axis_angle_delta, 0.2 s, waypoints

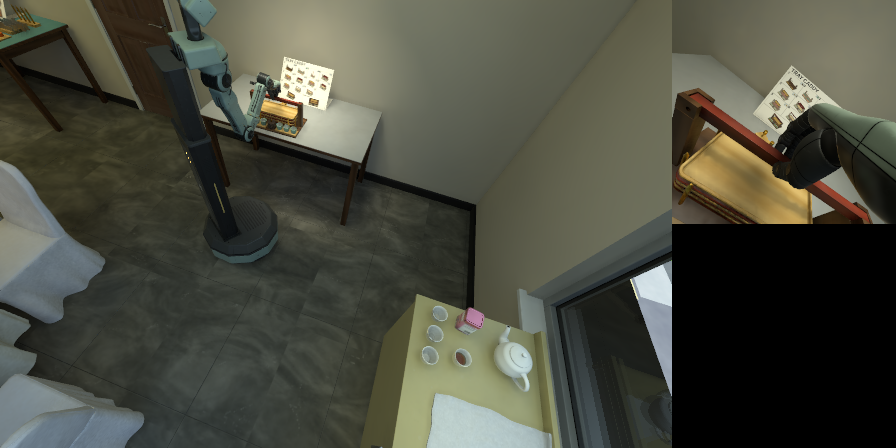R 537 289 195, 16 12 -98, 78 59 20, 12, tips 19 42 148, 31 73 150, 8 72 150, -13 52 67. Base. Camera -365 -1428 1303, 43 42 -80, 79 -60 10

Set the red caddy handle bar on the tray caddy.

position: 0.0 0.0 -0.1; rotation: -0.08 0.64 0.77 0.1; gripper: 1.2; thumb: 0.0 0.0 0.0; index: 0.0 0.1 0.0; middle: 0.0 0.1 0.0; ring: 0.0 0.0 0.0
